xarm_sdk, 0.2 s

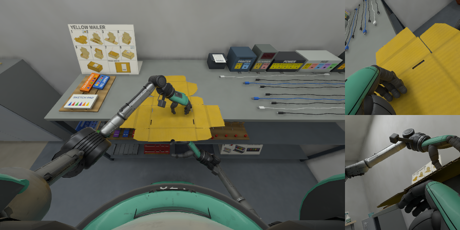R 302 -2 808, -11 99 -8, 74 13 66, 45, tips 15 16 125, 21 76 125, 4 77 125, -12 78 122, -28 79 109. L 486 -43 867, 1 -1 -100, -4 100 -1, 47, tips 16 -15 124, 21 -76 125, 4 -77 125, -12 -77 122, -28 -79 109. Base. Head 0 50. Camera 100 1 1361, 60 0 -80, 0 -100 0
right.set_servo_cartesian([301.6, -2.1, 808.2, 96.6, -48.3, -178.7])
right.set_gripper_position(398)
right.move_thumb(15.2, 16.4, 124.7)
right.move_index(20.9, 76.1, 125.4)
right.move_middle(4.1, 76.8, 125.1)
right.move_ring(-12.4, 77.5, 121.8)
right.move_little(-27.7, 79.2, 109.0)
left.set_servo_cartesian([485.9, -43.0, 867.1, -179.5, 0.6, -177.9])
left.set_gripper_position(416)
left.move_thumb(15.5, -14.6, 123.8)
left.move_index(21.1, -76.5, 125.2)
left.move_middle(4.2, -76.7, 125.0)
left.move_ring(-12.4, -77.4, 121.7)
left.move_little(-27.6, -79.0, 109.0)
base.move(0.0, 0.0, 0.0)
head.move(-0.1, 50.1)

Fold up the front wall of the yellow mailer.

right.set_servo_cartesian([302.7, -3.0, 807.8, 96.9, -48.3, -179.1])
right.set_gripper_position(401)
right.move_thumb(15.5, 16.1, 124.7)
right.move_index(20.9, 76.8, 125.4)
right.move_middle(4.1, 76.9, 125.1)
right.move_ring(-12.4, 77.9, 121.7)
right.move_little(-27.6, 79.0, 109.0)
left.set_servo_cartesian([485.6, -41.3, 855.5, -179.9, 0.5, -177.6])
left.set_gripper_position(282)
left.move_thumb(14.4, -19.9, 124.8)
left.move_index(20.9, -77.4, 125.1)
left.move_middle(4.1, -76.9, 125.3)
left.move_ring(-12.4, -77.8, 121.6)
left.move_little(-27.6, -78.9, 109.0)
base.move(0.1, 0.0, 0.0)
head.move(0.0, 50.0)
